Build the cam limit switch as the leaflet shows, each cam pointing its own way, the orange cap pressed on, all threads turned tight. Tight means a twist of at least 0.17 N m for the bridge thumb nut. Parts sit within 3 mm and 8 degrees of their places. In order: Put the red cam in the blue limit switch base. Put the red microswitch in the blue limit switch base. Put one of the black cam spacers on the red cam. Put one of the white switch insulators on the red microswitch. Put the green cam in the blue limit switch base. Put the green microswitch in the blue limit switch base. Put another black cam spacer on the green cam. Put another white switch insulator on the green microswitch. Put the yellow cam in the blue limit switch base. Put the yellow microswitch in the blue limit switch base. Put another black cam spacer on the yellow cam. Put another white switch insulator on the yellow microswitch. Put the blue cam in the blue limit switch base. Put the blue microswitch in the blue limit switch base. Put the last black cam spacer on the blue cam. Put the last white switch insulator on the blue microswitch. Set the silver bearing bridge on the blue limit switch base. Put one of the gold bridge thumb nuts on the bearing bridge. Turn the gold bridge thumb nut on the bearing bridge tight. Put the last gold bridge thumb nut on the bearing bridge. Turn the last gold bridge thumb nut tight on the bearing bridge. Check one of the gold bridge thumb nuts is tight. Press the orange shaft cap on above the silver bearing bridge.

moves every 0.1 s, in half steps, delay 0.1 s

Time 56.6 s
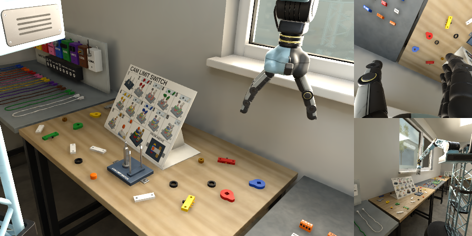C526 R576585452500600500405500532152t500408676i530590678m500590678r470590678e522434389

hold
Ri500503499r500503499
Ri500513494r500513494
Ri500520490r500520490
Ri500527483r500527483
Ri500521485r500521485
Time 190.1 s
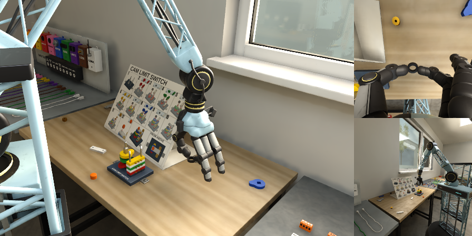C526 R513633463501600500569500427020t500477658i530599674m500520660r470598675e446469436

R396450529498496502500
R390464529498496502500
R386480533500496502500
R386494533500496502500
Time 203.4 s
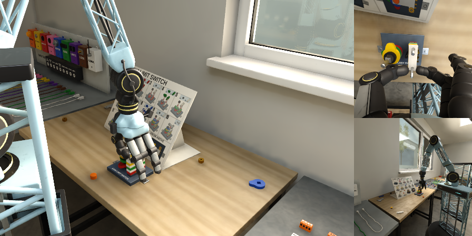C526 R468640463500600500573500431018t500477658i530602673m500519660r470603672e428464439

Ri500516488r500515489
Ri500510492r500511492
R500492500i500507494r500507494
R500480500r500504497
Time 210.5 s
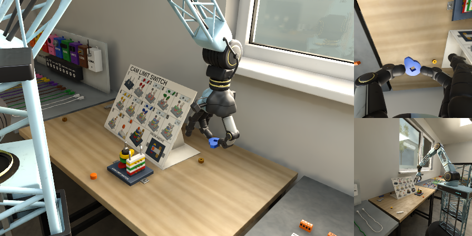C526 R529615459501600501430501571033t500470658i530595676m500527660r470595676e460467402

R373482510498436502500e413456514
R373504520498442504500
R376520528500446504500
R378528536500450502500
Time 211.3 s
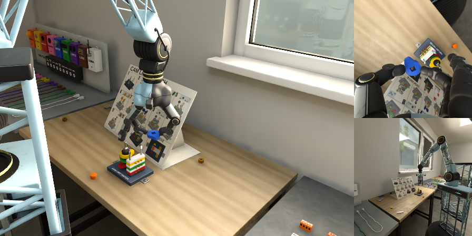C526 R480619469501600500400501501033t500470658i530595676m500527660r470595676e442459409

R406530536500462502500
R431526527502472502500
R455524518502482500500
R478518507
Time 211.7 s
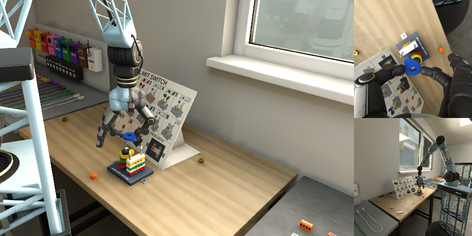C526 R463625476500600500403500477033t500470658i530595676m500527660r470595676e441460415

hold
R500502500500500502500
hold
hold
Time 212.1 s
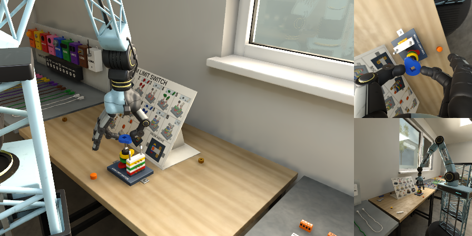C526 R461627476500600500403500474033t500470658i530595676m500527660r470595676e442460416

hold
hold
R502500500500500502500
R506502502498500506500
R506504500
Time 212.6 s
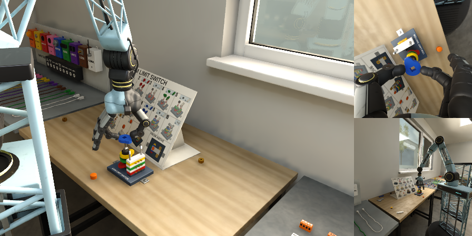C526 R461627476499600500403499474033t500470658i530595676m500527660r470595676e444461415

R502506500
R498510500
R498516500
R502522500
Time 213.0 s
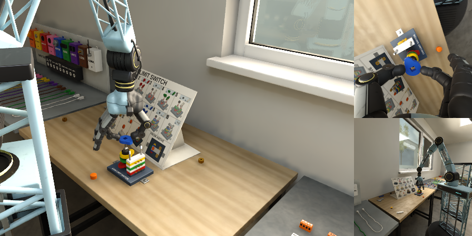C526 R462628476497600499403497475033t500470658i530595676m500527660r470595676e445462416

R500522500
R498522500
R500522500
R500522500
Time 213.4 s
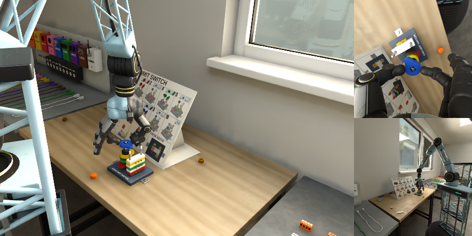C526 R462633476497600499403497475033t500470658i530595676m500527660r470595676e449465420

R500520500
R500518500
R500514500t500505498m500492497
Rt500502499m500497499
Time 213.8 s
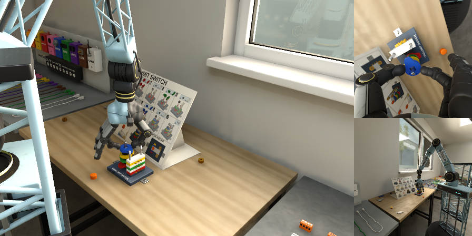C526 R462637476497600499403497475033t500470658i530595676m500527660r470595676e451466423

Rt500499500m500501500
hold
Rt500498500
Rt500497500i500510495m500503500r500510495
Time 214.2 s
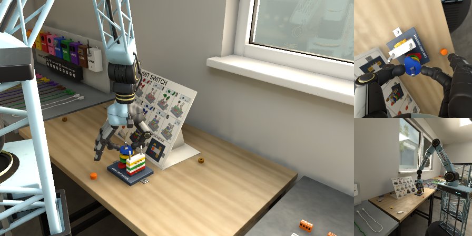C526 R462638476497600499403497474034t500470658i530595676m500528660r470595676e451466423

Rt500496500i500519490m500505500r500517491
Ri500519488m500504500r500520488
Ri500514490r500516489
Ri500510492r500512490
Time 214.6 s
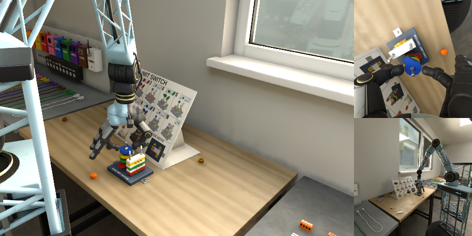C526 R462638476497600499403497475042t500467658i530613667m500532660r470613666e451466423

R500492500i500512490r500509493
R500480500r500506495
R500462500i500505496
R500444500i500504496
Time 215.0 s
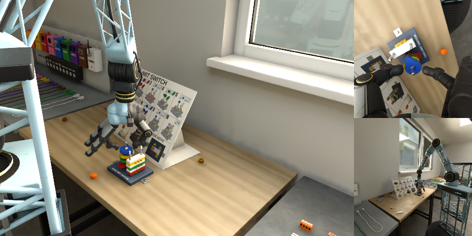C526 R462635476497600499403497475043t500466658i530622660m500532660r470624658e449465420

R491438516500496500500t500505500i500502498m500496500
R474446545500490500500t500506500m500493500
R458468578500486500500
R445492603500482500500t500504500m500495500
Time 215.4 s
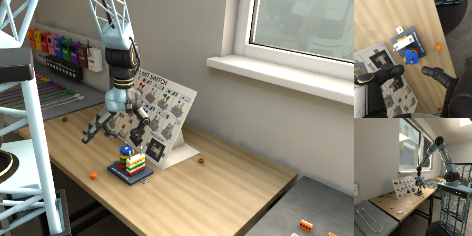C526 R459624482498600499404498470035t500470658i530625657m500528660r470622660e442461418

R438508613500480500500t500503500m500495500
R436512617500480500500m500496500
R436510617502480500500t500503500e516538577
R436510617502480500500t500503500
